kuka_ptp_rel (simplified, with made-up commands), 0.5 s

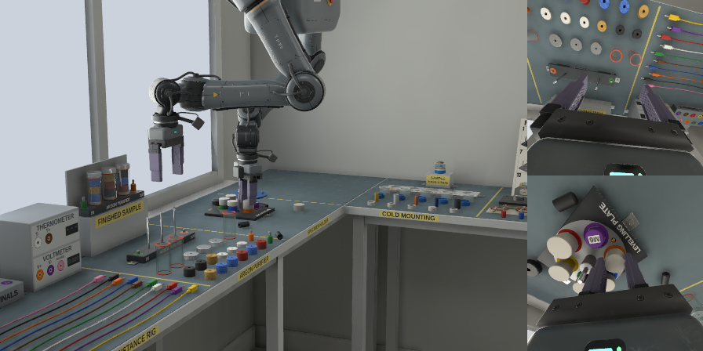R joints 18 42 -76 90 -40 -45 49, 244 -214 54, 0 0 -100, -86 51 0, 34. L joints -34 -8 16 130 29 -95 -46, 200 350 247, 0 0 -100, 0 100 0, 94. Torso joints 709. Base. Camera -930 2206 662, 41 -89 -19, -91 -42 -1

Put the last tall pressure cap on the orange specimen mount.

R: PTP_REL {A1 0.00, A2 -0.06, A3 -0.04, A4 -0.13, A5 0.14, A6 0.04, A7 -0.11}
R: GRIP(47.7)
